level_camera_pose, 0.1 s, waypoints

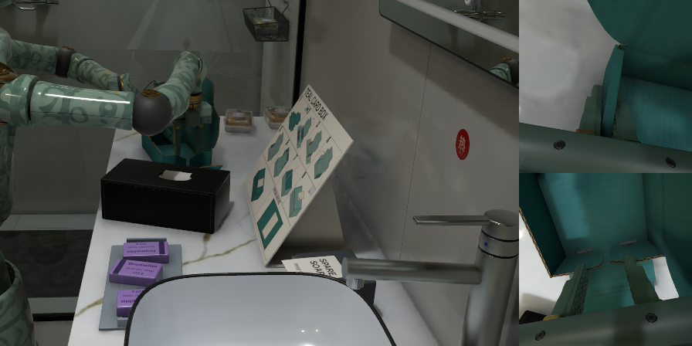R -155 591 1636, -1 100 1, 92 0 40, 43. L -221 636 1858, 63 73 26, 39 0 -92, 10. Base. Camera 658, 2 37 93, 100 -5 0
R461648659499600501592500540043 L445659715563573526539500408010 B500500500

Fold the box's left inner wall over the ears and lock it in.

R462648658500600500594500535045 L446663715564572527539499408009 B500500499
